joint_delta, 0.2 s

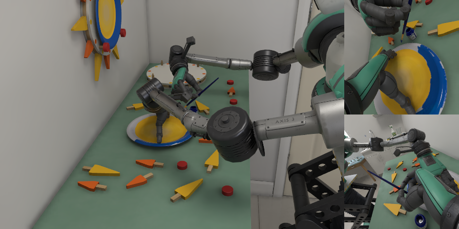R joints 55 40 -31 70 119 -105 -21, 462 -196 104, -75 40 -53, 43 90 8, 0, tips 17 38 106, 19 54 108, 7 45 62, -10 43 56, -22 42 51. L joints 79 1 -70 52 86 -62 -44, 574 -133 3, 0 -1 -100, -8 100 -1, 96, tips 15 36 106, 21 -130 107, 4 -131 109, -13 -131 105, -31 -125 83. Torso joints 191. Base. Camera 331 878 603, 18 -87 -46, -98 -19 -3

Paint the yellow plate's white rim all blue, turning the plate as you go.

R516495475514444490435500t502521489i507476473m500500500r500500500l500500500 L499496499490501498492500t500499501i500500500m499502501r500500500l500500500
